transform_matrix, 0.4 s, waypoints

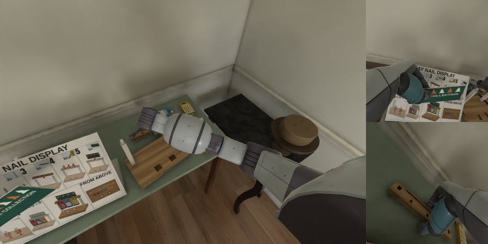R 721 -96 802, 6 -28 -96, 99 12 3, 32, tips 22 22 153, 22 94 154, 9 54 93. L 406 393 1060, 23 -70 -68, -95 -31 1, 0, tips 22 -51 153, 25 -69 154, 9 -56 79. Base. Camera 140 -30 1511, 60 -25 -76, -38 -92 0
right matrix: -0.109 0.992 0.062 0.721 0.952 0.122 -0.279 -0.096 -0.284 0.028 -0.958 0.802; gripper: 0.032; thumb: 0.022 0.022 0.153; index: 0.022 0.094 0.154; middle: 0.009 0.054 0.093
left matrix: 0.219 -0.949 0.225 0.406 -0.643 -0.314 -0.698 0.393 0.734 0.008 -0.679 1.060; gripper: 0.000; thumb: 0.022 -0.051 0.153; index: 0.025 -0.069 0.154; middle: 0.009 -0.056 0.079
base: 0.000 0.000 0.000

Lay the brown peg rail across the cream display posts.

right matrix: -0.109 0.992 0.064 0.721 0.953 0.123 -0.279 -0.096 -0.284 0.030 -0.958 0.802; gripper: 0.025; thumb: 0.022 0.027 0.153; index: 0.023 0.089 0.154
left matrix: 0.218 -0.950 0.224 0.406 -0.643 -0.313 -0.699 0.393 0.734 0.008 -0.679 1.060; thumb: 0.023 -0.062 0.149; index: 0.026 -0.060 0.151
